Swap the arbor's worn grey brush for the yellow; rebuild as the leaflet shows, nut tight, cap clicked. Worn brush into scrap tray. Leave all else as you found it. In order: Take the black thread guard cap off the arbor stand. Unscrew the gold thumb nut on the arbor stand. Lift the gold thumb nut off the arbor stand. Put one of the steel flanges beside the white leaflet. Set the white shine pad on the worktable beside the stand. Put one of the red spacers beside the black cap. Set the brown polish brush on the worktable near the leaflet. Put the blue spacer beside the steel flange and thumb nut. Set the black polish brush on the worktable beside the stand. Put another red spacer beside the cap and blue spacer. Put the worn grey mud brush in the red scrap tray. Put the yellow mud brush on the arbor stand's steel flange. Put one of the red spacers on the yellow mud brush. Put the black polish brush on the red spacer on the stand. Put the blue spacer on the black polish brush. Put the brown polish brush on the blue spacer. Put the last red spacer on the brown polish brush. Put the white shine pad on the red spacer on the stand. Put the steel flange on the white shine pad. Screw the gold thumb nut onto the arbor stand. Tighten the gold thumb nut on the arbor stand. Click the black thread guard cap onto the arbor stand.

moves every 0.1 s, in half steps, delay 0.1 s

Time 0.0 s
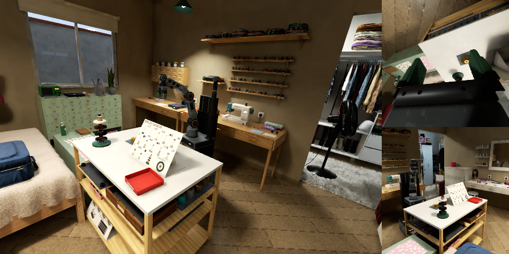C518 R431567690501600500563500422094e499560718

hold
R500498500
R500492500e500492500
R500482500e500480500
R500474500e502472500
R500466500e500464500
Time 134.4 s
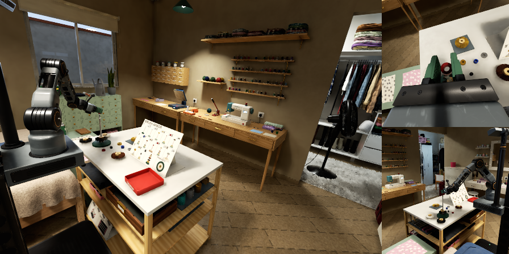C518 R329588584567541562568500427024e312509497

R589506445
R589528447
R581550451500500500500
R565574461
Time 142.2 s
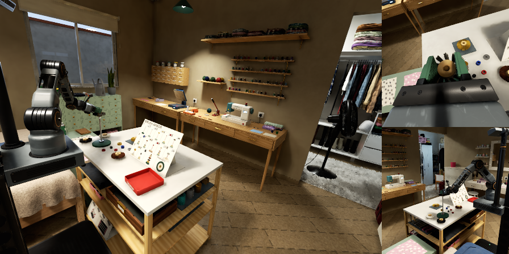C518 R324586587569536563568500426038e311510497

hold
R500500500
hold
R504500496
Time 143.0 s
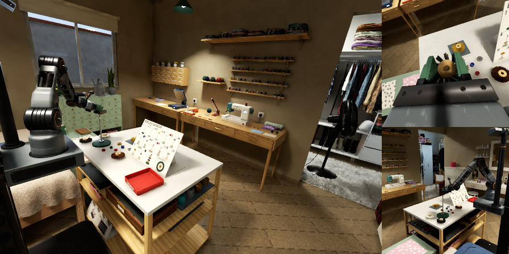C518 R332582580572537560564501423038e313505493

R575524429498518502500
R577528429500520502500
R575532429500520502500
R575534429498518502500
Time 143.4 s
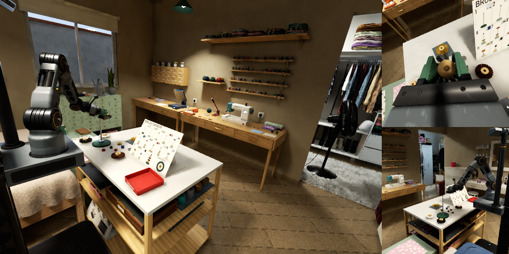C518 R348588564579538549552501415038e319502489

R575534429498518502500
R573532429500518502500
R573532429500518502500
R573534429500518502500
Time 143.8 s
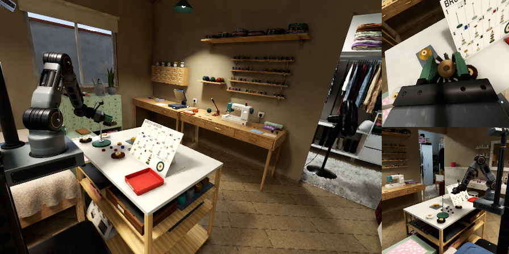C518 R365595548584540538540502409038e325501489

R575534429500518502500
R573534429498518502500
R573532429498518504500
R573532429500518502500
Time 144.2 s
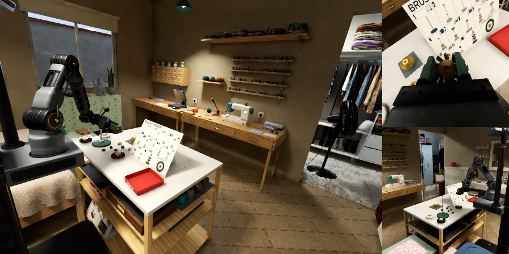C518 R381603532587541526527502404038e333502490

R573534427500518502500
R573534429498518502500
R571532429498518502500
R571532429500518502500
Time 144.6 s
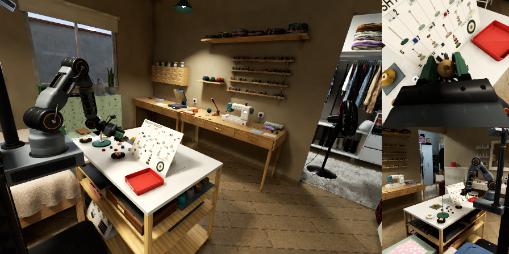C518 R397610515589543513514502401038e344505492

R573532429500518502500
R573532429498518502500
R573532429498518502500
R573532429500518502500
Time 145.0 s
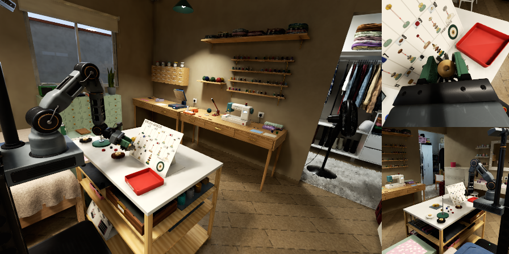C518 R413617499589545501500501400038e360510491

R573532429500518502500
R573532431500516502500
R573532429498516502500
R573532429498518502500
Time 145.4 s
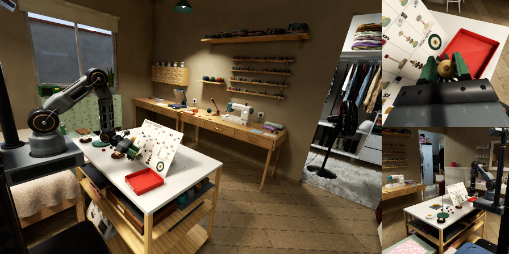C518 R429625483588547489487501401038e376516484

R573532431500518502500
R569530433500518502500
R559526443498514502500
R545518459498510502500
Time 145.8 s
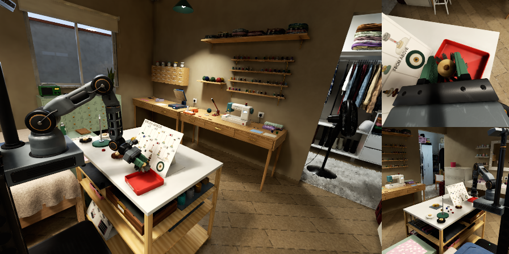C518 R444632467584548477473500404037e388523475

R524508478
hold
hold
hold
